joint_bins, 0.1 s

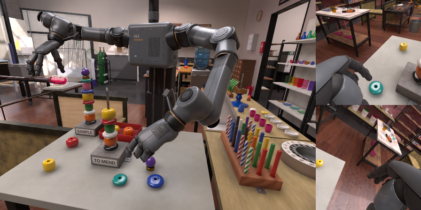R joints 49 87 -43 111 -109 63 -138, 552 -249 308, 0 0 -100, 100 0 0, 96, tips 17 -13 122, 29 106 123, 6 107 125, -18 107 121. L joints 63 64 -102 63 -10 37 129, 627 264 107, -24 -44 -86, -93 36 8, 41, tips 17 -7 124, 27 -86 125, 6 -43 75, -13 -41 66. Torso joints 789. Camera 1006 491 401, -86 -40 -31, -43 90 3

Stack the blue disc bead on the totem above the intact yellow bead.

128 128 128 128 128 128 128 255 128 128 128 128 128 128 128 128 128 128 128 128 120 118 130 105 135 139 117 110 128 128 128 128 128 128 128 128 128 128 128 128 128
